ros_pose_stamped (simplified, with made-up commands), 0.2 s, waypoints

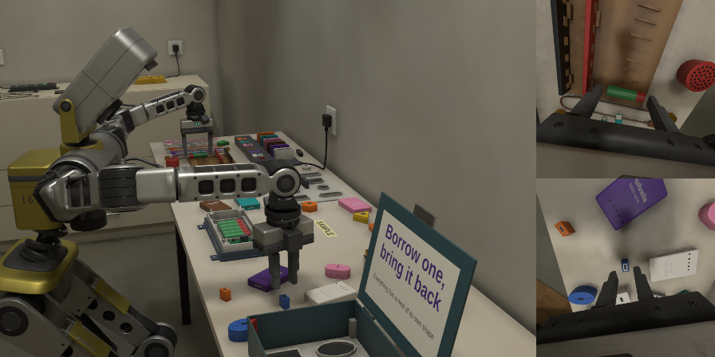R 529 -397 860, 0 0 -100, 86 51 0, 28. L 242 681 831, 0 0 -100, -97 -26 0, 78. Base. Camera 516 -1533 1430, -1 95 -30, 100 0 -3
right_pose: {position: {x: 0.5288, y: -0.3974, z: 0.8600}, orientation: {x: 0.496, y: 0.868, z: 0.000, w: 0.000}}
right_gripper: {position: 0.0280}
left_pose: {position: {x: 0.2423, y: 0.6813, z: 0.8308}, orientation: {x: 0.794, y: -0.609, z: 0.000, w: 0.000}}
left_gripper: {position: 0.0778}
base: {forward: 0.0000, left: 0.0000, turn_left: 0.000}

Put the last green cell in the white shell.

right_pose: {position: {x: 0.5290, y: -0.3974, z: 0.8599}, orientation: {x: 0.496, y: 0.868, z: 0.000, w: 0.000}}
left_pose: {position: {x: 0.2423, y: 0.6813, z: 0.8307}, orientation: {x: 0.793, y: -0.609, z: 0.001, w: 0.000}}
left_gripper: {position: 0.0498}
